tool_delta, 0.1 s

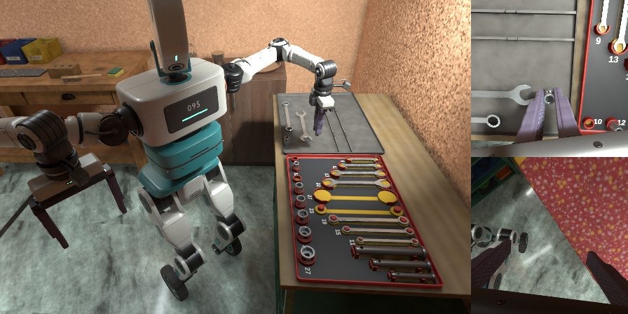R -359 529 433, 0 100 0, -74 0 -68, 128. L 305 689 1019, 1 100 1, 11 1 -99, 17. Base. Camera 787, -3 63 78, 100 5 0

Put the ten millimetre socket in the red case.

R500500500500500500500 L450534501500499501484
